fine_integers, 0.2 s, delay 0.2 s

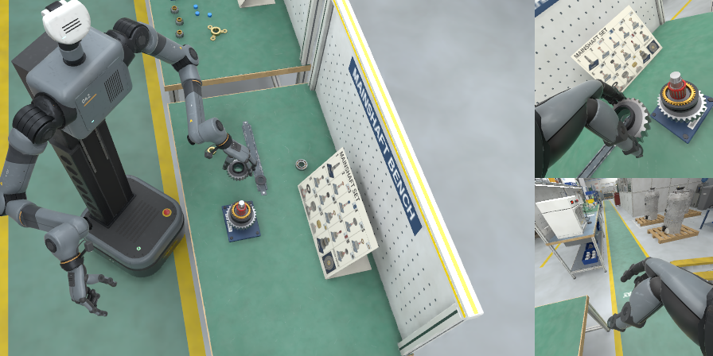R 516 -501 404, 62 25 -74, 29 -95 -8, 48, tips 17 2 124, 28 90 125, 6 44 75, -13 40 66. L 539 184 190, 5 -9 -99, -92 -39 -1, 86, tips 17 6 124, 28 -97 126, 6 -95 125, -14 -43 56. Base. Camera 1062 -663 1922, -21 44 -87, 85 52 6
51555,-50124,40353,-27529,-3715,-10319,4829,1688,232,12382,2751,9022,12541,560,4400,7484,-1313,4046,6642,53945,18412,18978,25708,-17091,1402,8567,1734,638,12383,2809,-9654,12619,560,-9502,12498,-1359,-4315,5607,0,0,0

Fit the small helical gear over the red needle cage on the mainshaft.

51427,-50167,40352,-27515,-3715,-10327,4835,1692,204,12380,2743,9056,12535,560,4401,7494,-1333,4050,6611,59182,15042,21498,24679,-18565,1463,7124,1833,-2763,12583,2709,-8056,12819,560,-7361,12175,-1349,-4319,5599,-8,1,4
